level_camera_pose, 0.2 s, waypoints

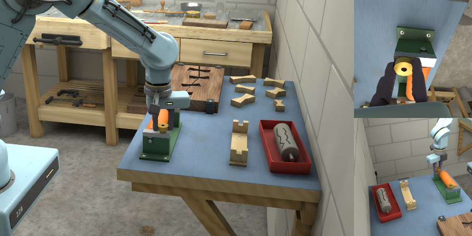R -35 482 1000, 0 100 1, -99 0 -17, 27. Camera 571, 1 42 91, 100 -3 0
R491620500500600501401500483027

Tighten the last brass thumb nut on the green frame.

R491620502500600500404500528000
